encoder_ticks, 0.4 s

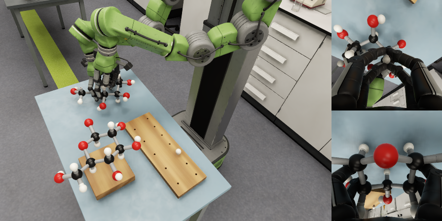R joints -2 18 -3 96 88 -157 -124, 479 -108 42, -12 31 -94, -93 -36 0, 92, tips 16 -58 146, 18 50 145, -18 51 145, -18 -51 145. L joints -29 5 51 59 132 139 7, 504 -58 131, 6 -12 -99, 87 49 -1, 0, tips 18 5 146, 18 -8 146, -18 -5 147, -18 8 146. Torso joints 734. Base. Camera 781 573 716, -47 -50 -73, -78 62 8
2029,2250,2015,3138,3047,265,637,92,16,-58,146,18,50,145,-18,51,145,-18,-51,145,1720,2101,2628,2719,3550,3624,2133,0,18,5,146,18,-8,146,-18,-5,147,-18,8,146,734,0,0,2048

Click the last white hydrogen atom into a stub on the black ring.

2029,2249,2014,3139,3045,269,633,77,18,-23,145,19,2,137,-19,3,137,-17,-3,138,1774,2005,2755,2729,3484,3720,1995,42,18,29,146,18,-29,146,-18,-28,146,-18,28,146,734,0,0,2048
